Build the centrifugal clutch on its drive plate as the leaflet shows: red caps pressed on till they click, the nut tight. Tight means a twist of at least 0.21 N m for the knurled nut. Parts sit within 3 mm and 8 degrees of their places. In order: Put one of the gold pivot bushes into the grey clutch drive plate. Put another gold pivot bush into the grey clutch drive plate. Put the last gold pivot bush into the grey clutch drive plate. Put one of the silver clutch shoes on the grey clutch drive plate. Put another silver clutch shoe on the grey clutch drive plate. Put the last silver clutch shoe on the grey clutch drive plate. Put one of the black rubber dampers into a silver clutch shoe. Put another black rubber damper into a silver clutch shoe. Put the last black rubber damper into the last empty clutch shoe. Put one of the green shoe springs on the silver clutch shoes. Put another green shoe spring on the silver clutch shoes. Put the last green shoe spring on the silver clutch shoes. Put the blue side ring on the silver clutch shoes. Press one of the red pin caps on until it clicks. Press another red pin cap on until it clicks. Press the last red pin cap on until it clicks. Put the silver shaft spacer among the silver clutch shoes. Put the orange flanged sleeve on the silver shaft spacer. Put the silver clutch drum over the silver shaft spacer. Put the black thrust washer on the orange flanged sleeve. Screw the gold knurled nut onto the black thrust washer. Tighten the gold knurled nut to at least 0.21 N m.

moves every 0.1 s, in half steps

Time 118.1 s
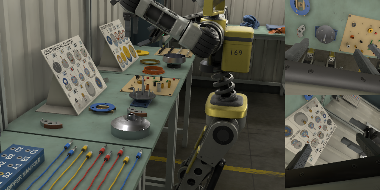C518 R507571694434520427546435440110e608547763 L491565672500600500527500596110e494521600

R587530439582420570500e502524501
R587548458580420566500e500522503
R582560477577420561500e493520505
R575570497573422556500e492518506
R566574518572426552500e492514504
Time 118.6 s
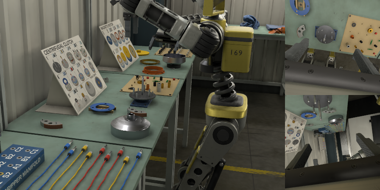C518 R529586687474551418597513478110e608552764 L491565672500600500527500596110e494521600

R556574536570428545500e491512505
R547570550566432536500e488512505
R535562561563436531500e488510505
R526552569559440526500e488510505
R521542572554446519500
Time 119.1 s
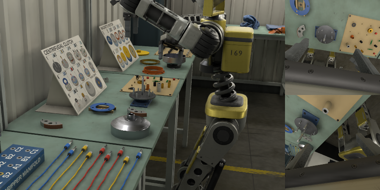C518 R539602702494586449580534549110e606555764 L491565672500600500527500596110e494521600

R515534572551452514500
R509524570546456510500
R505516566542462506500
R504510561537468505500
R502504554532474503500
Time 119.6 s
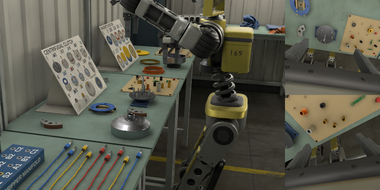C518 R541608720499599485553513584110e604556765 L491565672500600500527500596110e494522600

R501500545526480500500
R500498534521484499500
R501498524516488500500
R500500516510494500500
R499500507506498499500
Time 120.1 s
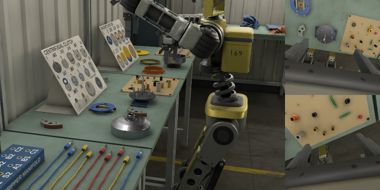C518 R542607727500600500543500590110e603556765 L491565672500600500527500596110e494522600

hold
R500500500
hold
hold
hold
R500526500500500500460 L492498491498486499500
